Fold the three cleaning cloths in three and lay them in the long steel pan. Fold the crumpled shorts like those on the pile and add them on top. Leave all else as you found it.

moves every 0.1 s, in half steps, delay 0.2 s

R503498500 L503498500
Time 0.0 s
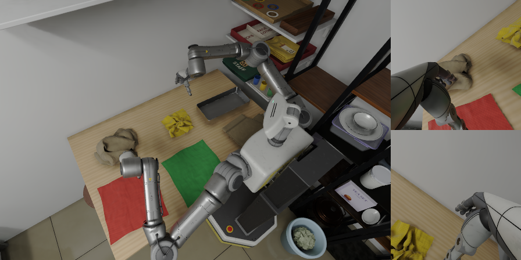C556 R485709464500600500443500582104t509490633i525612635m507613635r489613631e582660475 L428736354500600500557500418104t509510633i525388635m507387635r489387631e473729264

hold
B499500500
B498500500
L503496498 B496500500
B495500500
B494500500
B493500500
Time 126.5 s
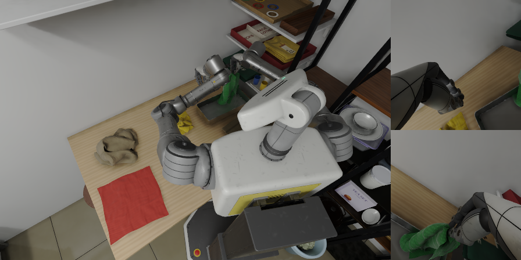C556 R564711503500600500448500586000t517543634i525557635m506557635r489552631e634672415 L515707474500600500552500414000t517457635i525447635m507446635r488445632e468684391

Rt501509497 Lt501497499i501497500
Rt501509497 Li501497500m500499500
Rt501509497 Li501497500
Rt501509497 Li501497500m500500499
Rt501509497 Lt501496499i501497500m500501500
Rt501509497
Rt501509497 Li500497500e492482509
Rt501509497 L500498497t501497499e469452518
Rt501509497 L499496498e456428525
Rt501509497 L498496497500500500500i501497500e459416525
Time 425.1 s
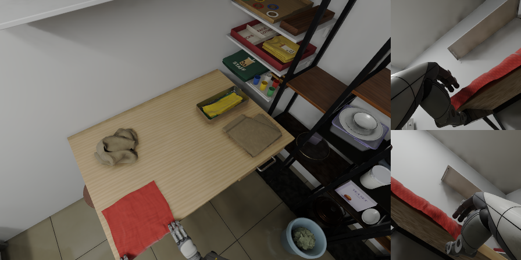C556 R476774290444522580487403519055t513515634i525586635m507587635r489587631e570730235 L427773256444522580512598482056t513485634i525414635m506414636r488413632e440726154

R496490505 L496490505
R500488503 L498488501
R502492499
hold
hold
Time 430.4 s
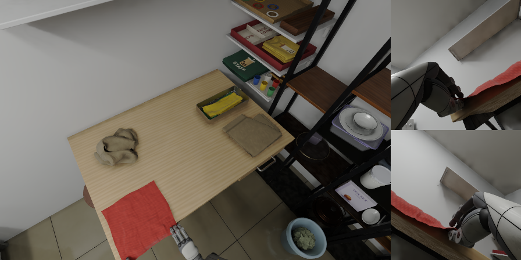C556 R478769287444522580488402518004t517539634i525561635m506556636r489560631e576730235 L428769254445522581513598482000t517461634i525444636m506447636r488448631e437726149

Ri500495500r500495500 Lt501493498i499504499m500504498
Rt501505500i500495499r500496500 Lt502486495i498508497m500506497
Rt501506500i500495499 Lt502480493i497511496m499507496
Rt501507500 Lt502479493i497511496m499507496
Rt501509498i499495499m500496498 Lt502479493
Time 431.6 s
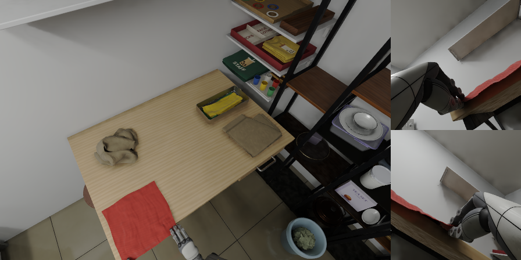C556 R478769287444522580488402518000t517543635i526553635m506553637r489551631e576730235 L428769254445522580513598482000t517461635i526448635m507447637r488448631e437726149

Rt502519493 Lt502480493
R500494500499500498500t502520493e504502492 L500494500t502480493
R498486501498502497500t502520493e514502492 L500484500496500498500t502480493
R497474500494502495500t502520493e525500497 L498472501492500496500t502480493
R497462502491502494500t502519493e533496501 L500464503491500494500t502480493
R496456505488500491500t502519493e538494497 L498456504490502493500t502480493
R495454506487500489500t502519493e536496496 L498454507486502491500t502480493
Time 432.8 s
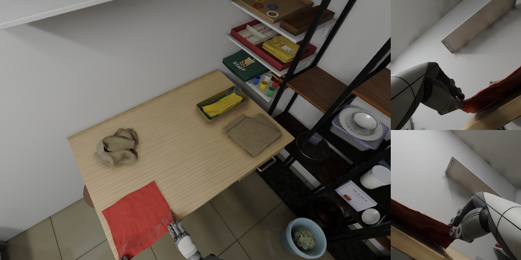C556 R476756290449540576477408533000t517543635i526553635m506553637r489551631e588729232 L427756256448540576523592467000t517461635i526448635m507447636r488448631e427722138

R492454516482498489500t502519493 L495452514483498487500t502480493e488492494
R493454518483498487500t502519493 L495456514483498487500t502480493
R493456518483498487500t502519493 L493458515483498487500t502480493
R495464514486498491500t502519493 L496464511484498489500t502479493
R496472511488498494500t502519493 L497472510487498492500t502479493
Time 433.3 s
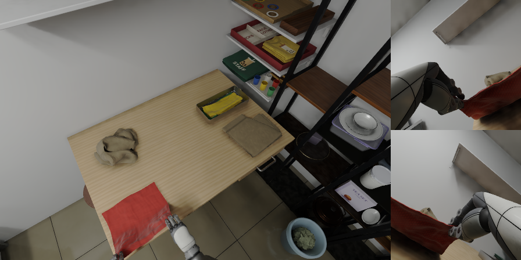C556 R474745293454557567467418547000t517543635i526553635m506553637r489551631e590730227 L425745259453557567533582454000t517461635i526448635m507447636r488448631e423720135

R498480507492498496500t502519493 L499482506492498496500t502479493
R500490503498500497500t502519493 Lt502479493
Rt502519493 Lt502480493
Rt502519493 L502498499t502480493
R502498499t502519493 Lt502480493
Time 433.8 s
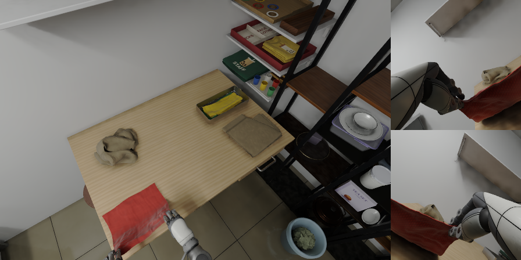C556 R473739296456566561461425554000t517543635i526553635m506553637r489551631e587731224 L425739261456566561539575446000t517461635i526448635m507447636r488448631e423720136

Rt502519493 Lt502479493
Rt502519493 Lt502479493
Rt502519493 Lt502480493
Rt502519493 Lt502480493e488492507
Rt502519493 L502498499t502480493e456472525
Rt502519493 Lt502480493e428448543
Rt502519493 Lt502480493e420434556
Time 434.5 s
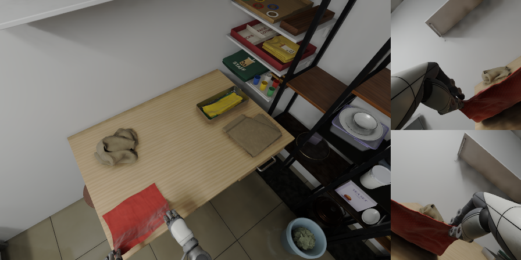C556 R473739296456566561461425553000t517543635i526553635m506553637r489551631e587731224 L425739261456566561539575447000t517461635i526448635m507447636r488448631e423720136

Rt502519493 Lt502480493e426430562
Rt502519493 Lt502480493e435430567
Rt502519493 Lt502480493e443428571
Rt502519493 Lt502480493e454426576
Rt502519493 Lt502480493e464426579
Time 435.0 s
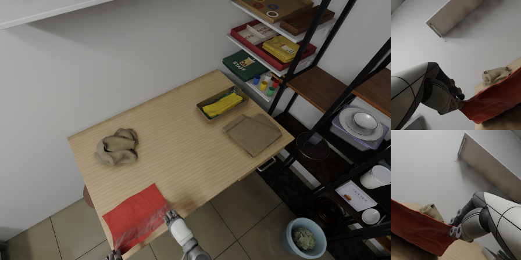C556 R473739296456566561461425554000t517543635i526553635m506553637r489551631e587732224 L425739261456565561538576447000t517461635i526448635m507447636r488448631e405704150

Rt502519493 Lt502480493e472424583
Rt502519493 Lt502480493e480426584
Rt502519493 L504498499t502480493e490426587
Rt502519493 Lt502480493e500428587
R501494502497500500500t502519493 L504494502496500498500t502480493e505432578
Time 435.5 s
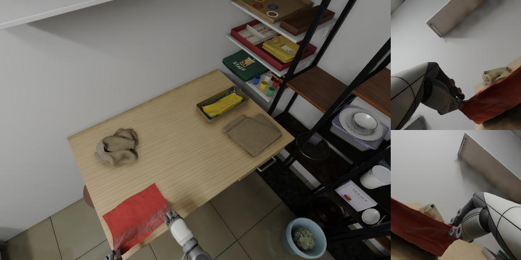C556 R473739296456566561461425554000t517543635i526553635m506553637r489551631e587732224 L424739261456565562538576447000t517461635i526448635m507447636r488448631e396685170

R500486507495498496500t502519493 L502486506494498495500t502480493e502444553
R498476511492496493500t502519493 L502478509490496493500t502480493e497456530
R496466518488496491500t502519493 L501468512486494491500t502480493e489458513
R494458522484496489500t502519493 L499460516483494487500t502480493e486454508
R495454526482494486500t502519493 L500454520482494486500t502480493
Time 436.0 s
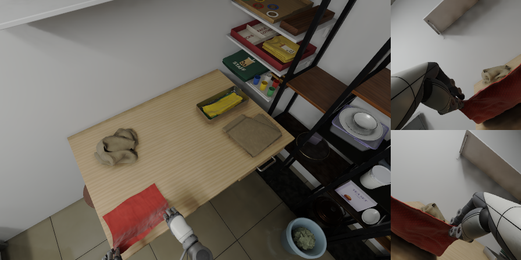C556 R473736298458570557458429556000t517543635i526553635m506553637r489551631e587731226 L424736262457570558542572444000t517461635i526448635m507447636r488448631e395669186

R494452529481494484500t502519493 L500452520481494484500t502479493
R494450529481494484500t502519493 L503448520482494486500t502479493
R494450529482494486500t502519493 L503448520482494486500t502479493e493448510
R494450529484492485500t502519493 L504450519482494486500t502479493e494446512
R494448529485494486500t502519493 L504450519485492486500t502479493e497450512
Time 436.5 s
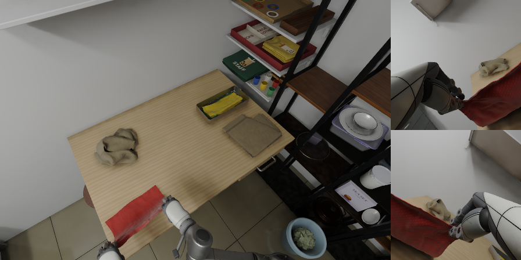C556 R471725305464583543447444564000t517543635i526553635m506553637r489551631e584725245 L424725267464583543553556437000t517461636i526448635m507447636r488448631e392657187

R494448532485494486500t502519493 L505450521486492488500t502479492e498454511
R494448532485494486500t502519493 L505448521486494488500t502480492e502456513
R494448532486494488500t502519493 L507448520486494488500t502479492e501452512
R495448531486494488500t502519493 L507448517486494488500t502479493
R495448534486494488500t502519493 L509448518489494488500t502479493
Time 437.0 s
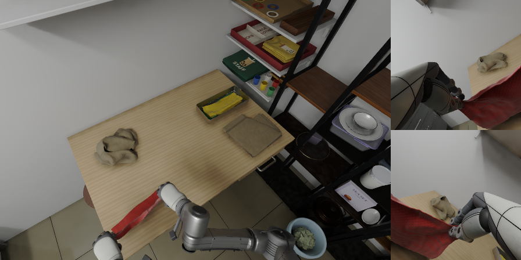C556 R469713313473592529437461567000t517543635i526553635m506553637r489551631e579713266 L425713272473592529563540433000t517461635i526448635m507447636r488448631e391645190

R495448534489492488500t502519493 L509448518489492488500t502479493
R495448534490490490500t502519493e487468532 L510448520489492488500t502479493e511460519
R495448534490490490500t502519493e478444548 L513448521490490490500t502479493e514458522
R495448534491490487500t502519493 L514448519490490490500t502479493e517464523
R497446537492490489500t502519493 L515450521490488490500t502479493e518466524
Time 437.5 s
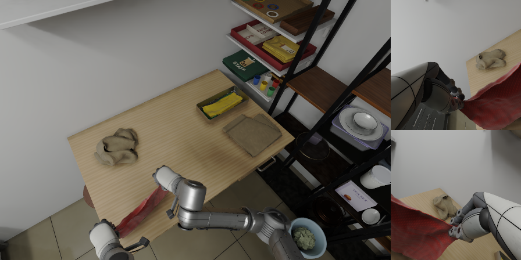C556 R468702321480596518430473566000t517543635i526553635m506553637r489551631e573701280 L428702277481596518570526434000t517461635i526448635m507447636r488448631e392634193

R497446537493488490500t502519493 L517448523493486490500t502479493e523466528
R496446535493486490500t502519493 L518446521493486490500t502479493
R497446537493486490500t502519493 L518446521493486490500t502479493
R496446535494486492500t502519493 L518448521494486492500t502479493
R497450532494486492500t502519493 L519452519494486492500t502479493
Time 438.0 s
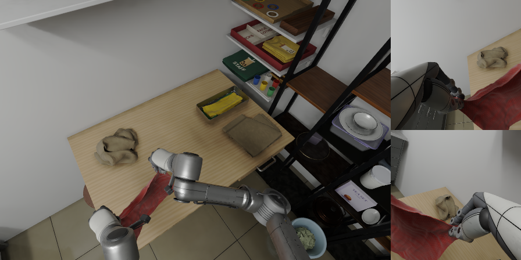C556 R467688331490599508420487559000t517543635i526553635m506553637r489551631e569684292 L432688283490599508580513442000t517461636i526448635m507447636r488448631e397624199

R498456531495488494500t502519493 L518456514495488494500t502479492
R498464524496490495500t502519493 L514464512496492495500t502479492
R498474514t502519493 L510476507498494497500t502479492
Rt502519493 Lt502479493
R499496498502500499500t502519493 L500494497t502479493
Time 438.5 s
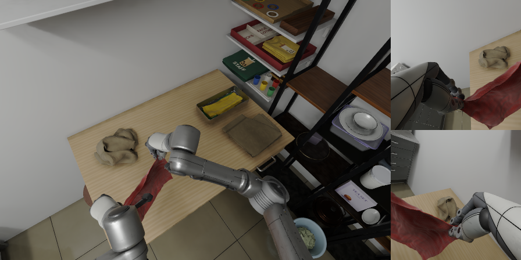C556 R467677340495600502414495550000t517544635i526553635m506553637r489551631e564671298 L437677288495600503586505450000t517461635i526448635m507447636r488448631e403618205

R499498496t502519493 Lt502479493
Rt502519493 Lt502479493
Rt502519493 Lt502479493
Rt502519493 Lt502479493
Rt502519493 L498498494t502479493
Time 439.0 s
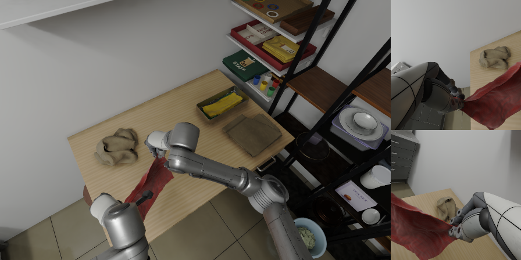C556 R467676340496600503413495550000t517544635i526553635m506553637r489551631e563669299 L437676288495600502587505451000t517461635i526448635m507447636r488448631e404618206

R499498496t502519493 L496498495t502479493
Rt502519493 Lt502479493
Rt502519493 Lt502479493
Rt502519493 Lt502479492
Rt502519493 Lt502479492
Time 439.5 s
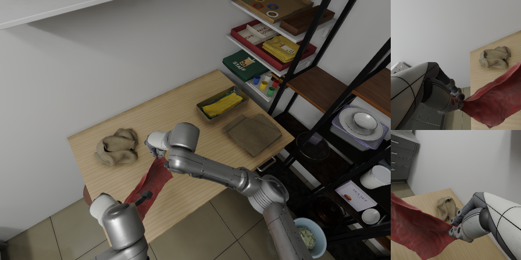C556 R466676340496600503413495550000t517544635i526553635m506553637r489551631e563669299 L437676288495600502587505450000t517461636i526448635m507447636r488448631e404618205

Rt502519493 Lt502479492
Rt502519493 Lt502479493
Rt502519493 Lt502479493
Rt502519493 Lt502479493
Rt502519493 Lt502479493
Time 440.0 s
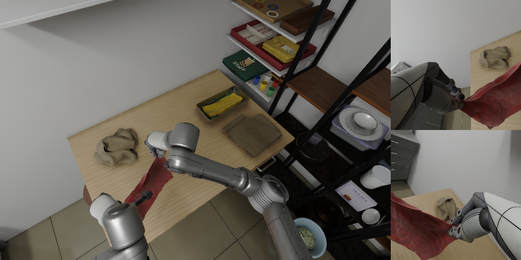C556 R466676340496600503413495550000t517544635i526553635m506553637r489551631e563670299 L437676288495600502587505450000t517461635i526448635m507447636r488448631e404618205

Rt502519493e488506497 Lt502479493
Rt502519493e465528486 Lt502479493
R499498496t502519493e444548474 Lt502479493
Rt502519493e433552467 Lt502479493
Rt502519493e430548465 Lt502479493
Rt502519493e426540463 Lt502479492e501498502
Rt502519493e436528467 Lt502479492
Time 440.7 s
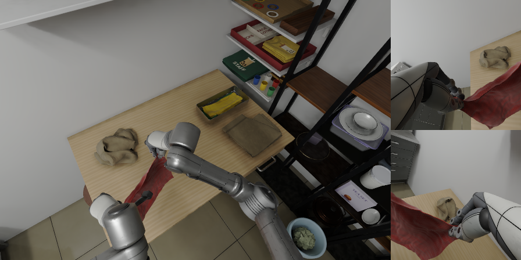C556 R466676340495600503413495550000t517544635i526553635m506553637r489551631e555678294 L437676288495600502587505450000t517461636i526448635m507447636r488448631e404618205

Rt502519493 Lt502479492
Rt502519493 Lt502479493
Rt502519493 Lt502479493
Rt502519493 Lt502479493
Rt502519493 Lt502479493
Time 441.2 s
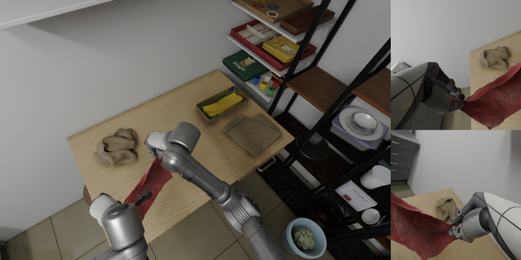C556 R466677340495600503413495550000t517544635i526553635m506553637r489551631e544684288 L437676288495600502587505450000t517461635i526448635m507447636r488448631e404617205

Rt502519493 Lt502479493
Rt502519493 Lt502479493 B503498499
Rt502519493 Lt502479493 B507496496
Rt502519493 Lt502479493 B512493494
Rt502519493 Lt502479493 B516490491
Rt502519493 Lt502479492 B521487489
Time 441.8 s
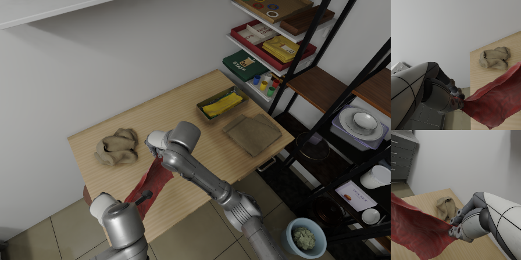C556 R467676341496600503414495550000t517544635i526553635m506553637r489551631e544684289 L437676289495600503587505450000t517461636i526448635m507447636r488448631e404617207

Rt502519493 Lt502479492 B525484486
Rt502519493 Lt502479493 B529482484
Rt502519493 Lt502479493 B533479482
Rt502519493 Lt502479493 B537477480
Rt502519493 Lt502479493 B540475478
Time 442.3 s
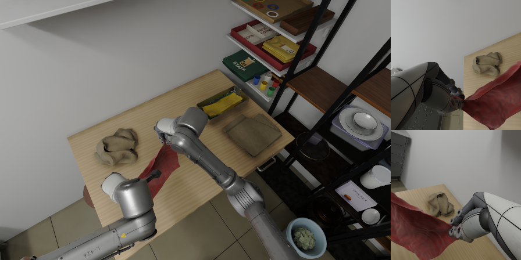C556 R474676357496600503416495554000t517544635i526553635m506553637r489551631e549684302 L442676307496600503584505446000t517461635i526448635m507447636r488448631e406617226

Rt502519493 Lt502479493 B543473477
Rt502519493 Lt502479493 B546471475
Rt502519493 Lt502479493 B548469474
Rt502519493 Lt502479493 B549468473
Rt502519493 Lt502479493 B551468472
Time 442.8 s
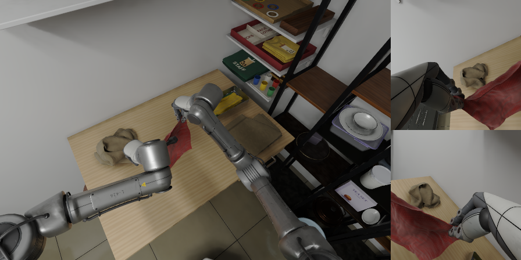C556 R487676383496600503420495560000t517544635i526553635m506553637r489551631e560684325 L452676335496600503580505441000t517461636i526448635m507447636r488448631e410617261

Rt502519493 Lt502479493 B552467471
Rt502519493 Lt502479493 B553466471
Rt502519493 Lt502479493 B553466472
Rt502519493 Lt502479493 B553467471
Rt502519493 Lt502480493 B552467471
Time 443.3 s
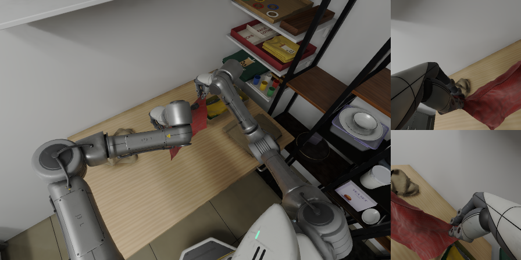C556 R512676421496600504427495568000t517544635i526553635m506553637r489551631e576684353 L471676378496600503573505432000t517461636i526448635m507447636r488448631e421617305

Rt502519493 Lt502480493 B550467472
Rt502519493 Lt502480493 B549468474
Rt502519493 Lt502479493 B547470474
Rt502519493 Lt502479493 B545472475
Rt502519493 Lt502480493 B542473477
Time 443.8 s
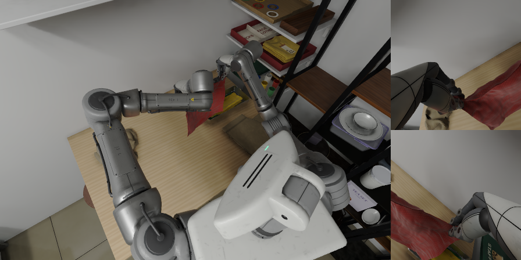C556 R538677454497600504434495575000t517544635i526553635m506553637r489551631e595684380 L493676415496600504566505425000t517461636i526448635m507447636r488448631e436617347

Rt502519493 Lt502480493 B540475479
Rt502519493 Lt502480493 B536477480
Rt502519493 Lt502480493 B532480482
Rt502519493 Lt502480493 B528482485
Rt502519493 Lt502480493 B525485487
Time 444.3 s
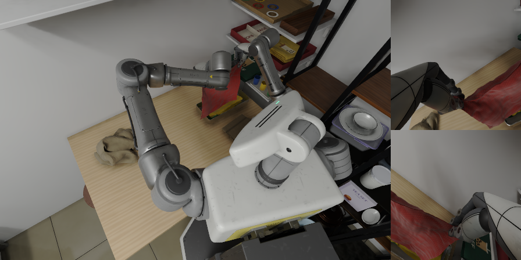C556 R562677478497600504441495580000t517544635i526553635m506553637r489551631e612684399 L514676443497600504560505420000t517461636i526448635m507447636r488448631e450617380

Rt502519493 Lt502480493 B520488489
Rt502519493 Lt502480493 B516491491
Rt502519493 Lt502480493 B511493494
Rt502519493 Lt502480493 B506496497
Rt502519493 Lt502480493
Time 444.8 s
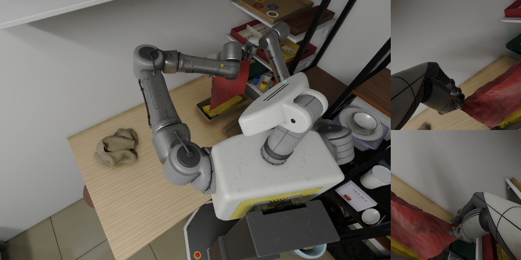C556 R576677491497600504444495583000t517544635i526553635m506553637r489551631e622684410 L526677458497600504556505417000t517461636i526448635m507447636r488448631e460617398

Rt502519493 Lt502480493
Rt502519493 Lt502480493
Rt502519493 Lt502480493
Rt502519493 Lt502480493
Rt502519493 Lt502480493
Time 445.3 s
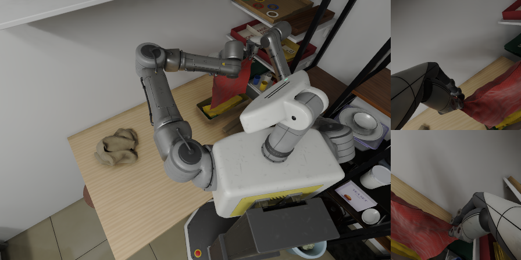C556 R577676492497600505445495583000t517544635i526553635m506553637r489551631e623684411 L527676459497600504555505417000t517461636i526448635m507447636r488448631e461617400

Rt502519493 Lt502480493
Rt502519493 Lt502480493
Rt502519493 Lt502480493
Rt502519493 Lt502480493
Rt502519493 Lt502480493
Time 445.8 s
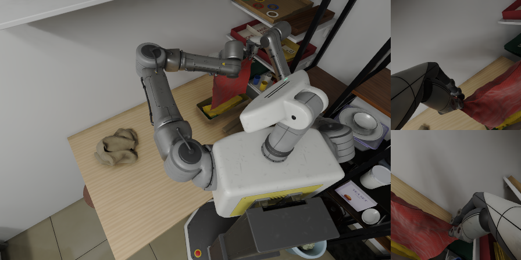C556 R577676492497600504445495583000t517544635i526553635m506553637r489551631e623684411 L528676459497600504555505417000t517461636i526448635m507447636r488448631e461617400

Rt502519493 Lt502480493
Rt502519493 Lt502480493
Rt502519493 Lt502480493
Rt502519493 Lt502480493
Rt502519493 Lt502480493
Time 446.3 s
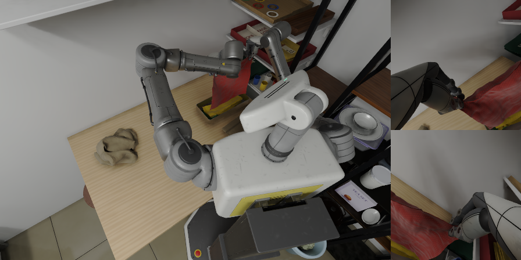C556 R577677492497600504445495583000t517544635i526553635m506553637r489551631e623684411 L527676459497600504555505417000t517461636i526448635m507447636r488448631e461617400

Rt502519493 Lt502480493
Rt502519493 Lt502480493
Rt502519493 Lt502480493
Rt502519493 Lt502480493
Rt502519493 Lt502480493
Rt502519493 L499500496t502480493
R500504497t502519493 L500504497t502480493
R500510497t502519493 L502510499t502480493
R502518499t502519493 L502516499t502480493
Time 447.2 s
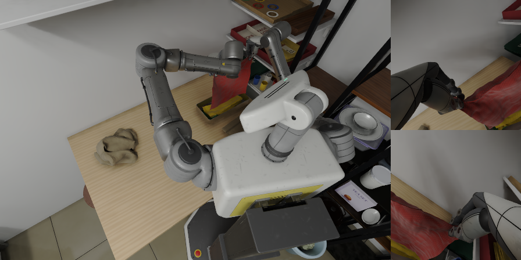C556 R577676492497600504445495583000t517544635i526553635m506553637r489551631e623684411 L528677459497600504555505417000t517461636i526448635m507447636r488448631e461617400

R502522499t502519493 L502522499t502480493
R503524498t502519493 L502524499t502480493
R503522498t502519493 L503526498t502480493
R502522496t502519493 L502526496t502480493
R502524496t502519493 L502524496t502480493
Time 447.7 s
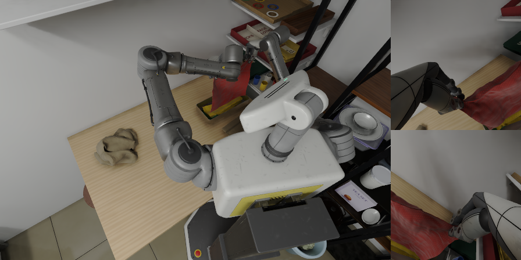C556 R578682492497600504445495583000t517544635i526553635m506553637r489551631e624687409 L528682459497600504555505417000t517461636i526448635m507447636r488448631e462620401

R500524497t502519493 L502524496t502480493
R501524494t502519493 L501524494t502480493
R503524490t502519493 L501524492t502480493
R504524489t502519493 L504524489t502480493
R504520489t502519493 L506522488t502480493e504512502
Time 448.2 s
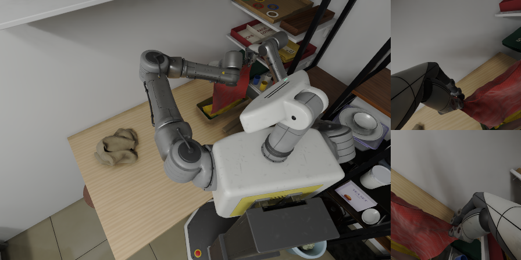C556 R579689492497600504445495583000t517544635i526553635m506553637r489551631e625691406 L529689459497600504555505417000t517461636i526448635m507447636r488448631e463625401

R502522493t502519493 L502522493t502480493e501510502
R498520501t502519493 L496520501t502480493
R492518509t502519493 L490518510t502480493
R488520511t502519493 L487520512t502480493
R485516513t502519493 L488518514t502480493
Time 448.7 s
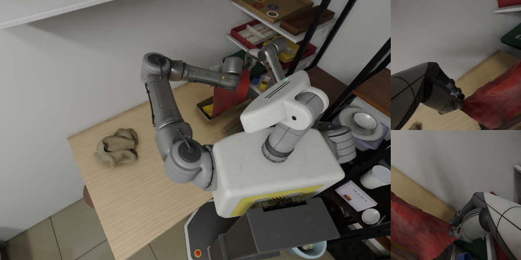C556 R579695491497600504445495583000t517544635i526553635m506553637r489551631e626694403 L530695458497600504555505417000t517461636i526448635m507447636r488448631e463628402

R487514512t502519493 L488516511t502480493
R490512510t502519493 L492512509t502480493
R493510508t502519493 L492510506t502480493
R495504504t502519493 L494506505t502480493
Rt502519493 Lt502480493
